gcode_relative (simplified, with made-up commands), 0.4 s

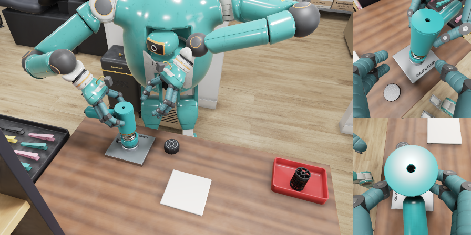R 427 -149 158, 15 63 -76, 97 -23 0, 49, tips 0 -34 145, 12 34 146, -12 31 146. L 407 -56 187, 38 -62 -69, -85 -52 1, 71, tips 0 44 146, 12 -44 147, -12 -44 147. Base. Camera 1079 7 763, -73 2 -69, 2 100 1

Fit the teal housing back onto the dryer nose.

T1 G91 G1 X0.4 Y2.2 Z-7.4 A0.0 B0.0 C0.0 S34.4
T2 G91 G1 X0.0 Y0.0 Z0.0 A0.0 B0.0 C0.0 S71.8
